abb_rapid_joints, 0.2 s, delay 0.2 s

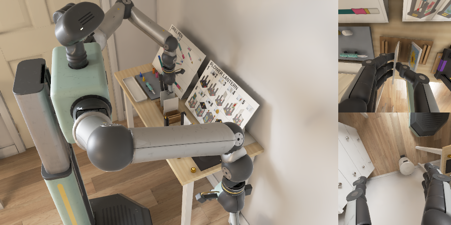R joints -5 127 -3 105 -70 33 22, 413 -530 354, 0 0 -100, 0 100 0, 126, tips 0 -75 145, 23 74 147, 0 74 147, -23 74 147. L joints 106 58 -127 111 -70 -4 -121, 454 368 125, -1 11 -99, 14 -98 -11, 0, tips 0 9 144, 23 -6 146, 0 -6 146, -23 -7 146. Torso joints 760. Base. Camera 135 -968 1209, 18 72 -67, 97 -24 0
T_ROB_R: MoveAbsJ [-5.3,126.9,-3.4,105.0,-69.8,32.9,21.7], vmax, fine, tool0;
T_ROB_R: g_MoveTo 126.1;
T_ROB_R: Set_thumb [0.0,-75.3,145.1];
T_ROB_R: Set_index [23.0,73.6,146.7];
T_ROB_R: Set_middle [0.0,73.6,146.7];
T_ROB_R: Set_ring [-23.0,73.6,146.7];
T_ROB_L: MoveAbsJ [106.1,57.7,-127.3,111.4,-70.0,-3.7,-120.9], vmax, fine, tool0;
T_ROB_L: g_MoveTo 0.0;
T_ROB_L: Set_thumb [0.0,9.1,143.9];
T_ROB_L: Set_index [23.0,-6.1,146.2];
T_ROB_L: Set_middle [0.0,-6.5,145.9];
T_ROB_L: Set_ring [-23.0,-6.6,146.4];
Set_torso [759.6];
Set_base [0.0,0.0,0.0];

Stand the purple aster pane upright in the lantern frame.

T_ROB_R: MoveAbsJ [-5.3,126.9,-3.4,104.9,-69.8,32.9,21.6], vmax, fine, tool0;
T_ROB_L: MoveAbsJ [115.2,57.8,-124.7,115.9,-78.0,3.3,-117.2], vmax, fine, tool0;
T_ROB_L: g_MoveTo 0.5;
T_ROB_L: Set_thumb [0.0,-17.5,127.6];
T_ROB_L: Set_index [23.0,9.4,138.7];
T_ROB_L: Set_middle [0.0,7.1,139.3];
T_ROB_L: Set_ring [-23.0,8.4,139.3];
Set_base [0.0,-0.1,0.0];
